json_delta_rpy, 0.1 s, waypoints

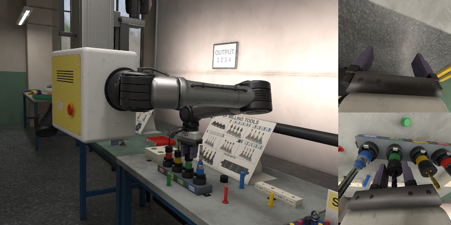R 407 -57 131, 0 0 -100, -15 99 0, 35. L 257 369 118, 0 0 -100, 0 -100 0, 94. Base. Camera -395 -918 458, 62 78 -13, 78 -62 4

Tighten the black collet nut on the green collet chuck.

{"right": {"position": {"x": 0.3, "y": 0.9, "z": -0.5}, "rotation": {"roll": 0.0, "pitch": 0.0, "yaw": -42.2}, "grip": 0.25}, "left": {"position": {"x": -0.1, "y": 0.1, "z": 0.8}}, "base": {"forward": -0.1, "left": -0.1, "turn_left": 0.0}}
